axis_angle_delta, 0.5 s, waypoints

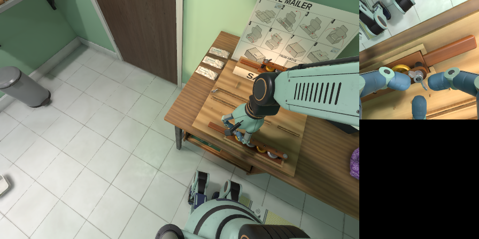R 283 80 97, 0 0 -100, 92 40 -1, 24, tips 0 -20 133, 17 10 133, -17 10 133. Base. Camera 37 228 615, 39 12 -91, 29 -96 0

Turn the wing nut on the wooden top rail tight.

position: 0.0 0.0 0.0; rotation: 0.00 0.00 1.00 59.2; gripper: 2.4; thumb: 0.0 0.0 0.0; index: 0.1 0.0 0.0; middle: 0.0 0.0 0.0
base: 0.0 0.0 0.0
